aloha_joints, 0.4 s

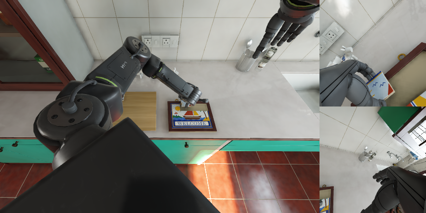R joints 137 -1 -115 79 105 -67 75, 529 93 467, 0 0 -100, 100 0 0, 81, tips 13 -10 103, 18 89 104, 3 90 105, -11 90 102, -24 88 86. L joints 79 42 -120 94 38 -70 124, 534 278 44, 0 1 -100, -69 -72 -1, 52, tips 13 -6 104, 20 -71 105, 5 -71 105, -8 -34 52, -18 -33 47. Torso joints 810. Base. Head 46 55. Camera 105 54 656, 40 41 -82, 72 -70 0
[1.385, 0.731, -2.094, 1.641, 0.670, -1.226, 2.160, 0.64, 0.013, -0.006, 0.104, 0.020, -0.071, 0.105, 0.005, -0.071, 0.105, -0.008, -0.034, 0.052, -0.018, -0.033, 0.047, 2.390, -0.024, -2.014, 1.386, 1.840, -1.174, 1.317, 1.00, 0.013, -0.010, 0.103, 0.018, 0.089, 0.104, 0.003, 0.090, 0.105, -0.011, 0.090, 0.102, -0.024, 0.088, 0.086, 0.810, 0.000, 0.000, 0.000, 0.802, 0.960]

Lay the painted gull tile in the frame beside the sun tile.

[1.361, 0.723, -2.111, 1.643, 0.598, -1.237, 2.201, 0.46, 0.013, -0.011, 0.104, 0.019, -0.069, 0.105, 0.005, -0.068, 0.104, -0.008, -0.034, 0.052, -0.017, -0.033, 0.047, 2.389, -0.024, -2.014, 1.385, 1.840, -1.174, 1.316, 1.00, 0.013, -0.010, 0.103, 0.018, 0.089, 0.104, 0.003, 0.090, 0.105, -0.011, 0.090, 0.102, -0.024, 0.088, 0.086, 0.810, 0.000, 0.000, 0.000, 0.801, 0.960]
